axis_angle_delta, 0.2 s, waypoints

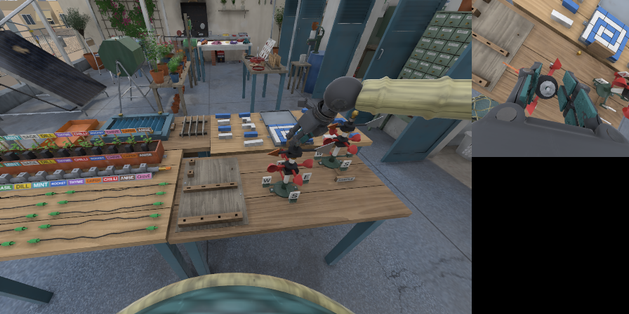R 671 -230 301, 43 18 -88, 38 -93 -1, 41. Base. Camera 134 -1 676, 75 0 -66, 1 -100 0

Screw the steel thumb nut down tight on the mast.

position: -0.2 0.0 -0.3; rotation: -0.38 0.93 0.01 8.1
base: 0.0 0.0 0.0
